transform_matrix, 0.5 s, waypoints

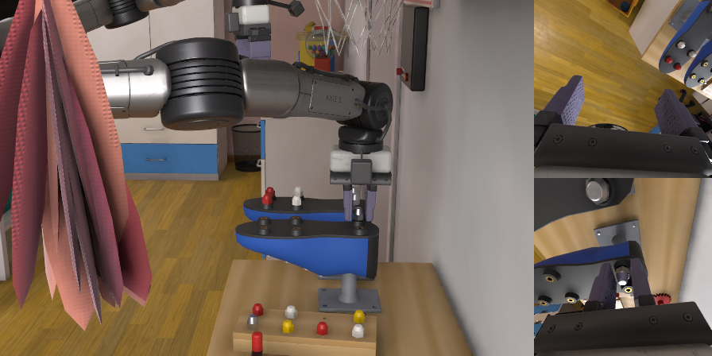R 673 -21 151, 0 0 -100, 97 -23 0, 22. L 545 297 362, 5 -4 -100, 13 -99 4, 94. Camera 375 -1044 500, 14 95 -27, 99 -15 -1
right matrix: 0.233 0.973 -0.002 0.673 0.973 -0.233 -0.002 -0.021 -0.002 -0.001 -1.000 0.151; gripper: 0.022
left matrix: 0.991 0.128 0.046 0.545 0.130 -0.991 -0.035 0.297 0.041 0.041 -0.998 0.362; gripper: 0.094

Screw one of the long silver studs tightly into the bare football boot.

right matrix: -0.785 0.620 0.001 0.673 0.620 0.785 -0.001 -0.022 -0.002 -0.001 -1.000 0.151
